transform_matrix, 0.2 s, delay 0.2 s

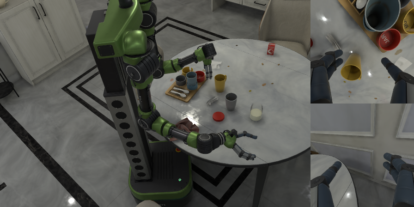R 555 -395 989, 92 -28 -26, -29 -96 0, 100, tips 0 -59 145, 12 58 146, -12 58 146. L 406 286 903, -1 1 -100, -12 99 1, 91, tips 0 55 145, 12 -53 147, -12 -54 147. Base. Camera 277 -1228 2188, -12 70 -71, 99 2 -15
right matrix: 0.247 -0.294 0.923 0.555 -0.075 -0.956 -0.285 -0.395 0.966 0.001 -0.258 0.989; gripper: 0.100; thumb: 0.000 -0.059 0.145; index: 0.012 0.058 0.146; middle: -0.012 0.058 0.146
left matrix: -0.993 -0.119 -0.007 0.406 -0.119 0.993 0.007 0.286 0.006 0.007 -1.000 0.903; gripper: 0.091; thumb: 0.000 0.055 0.145; index: 0.012 -0.053 0.147; middle: -0.012 -0.054 0.147
base: 0.000 0.000 0.000

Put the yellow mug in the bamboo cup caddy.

right matrix: 0.246 -0.294 0.924 0.554 -0.074 -0.956 -0.285 -0.395 0.966 0.002 -0.257 0.989
left matrix: -0.996 -0.085 0.000 0.485 -0.085 0.996 0.003 0.265 0.000 0.003 -1.000 0.901; gripper: 0.092; middle: -0.012 -0.053 0.147
